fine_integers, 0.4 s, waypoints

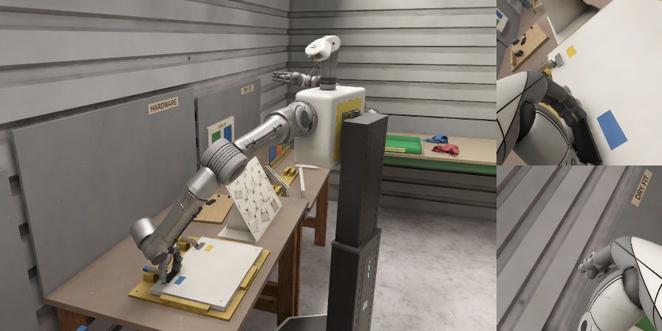R 535 -382 621, 63 77 11, 78 -62 -4, 104, tips 9 -10 133, 25 112 135, 7 113 135, -11 113 131. L 271 649 48, 3 1 -100, -33 94 0, 56, tips 13 -14 134, 26 -86 136, 7 -87 135, -11 -46 60. Base. Camera -649 1398 809, 59 -75 -31, -79 -61 0
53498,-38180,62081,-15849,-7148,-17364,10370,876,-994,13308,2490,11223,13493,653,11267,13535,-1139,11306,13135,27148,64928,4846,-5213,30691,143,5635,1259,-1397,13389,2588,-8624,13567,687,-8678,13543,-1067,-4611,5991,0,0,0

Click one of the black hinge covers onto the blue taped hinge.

53511,-38163,62083,-15840,-7149,-17375,10370,877,-993,13308,2491,11221,13493,654,11266,13535,-1140,11305,13136,27114,64948,4820,-5215,30696,148,6000,1242,-1189,13375,2589,-8724,13567,691,-8888,13546,-1065,-4614,5984,-1,3,0
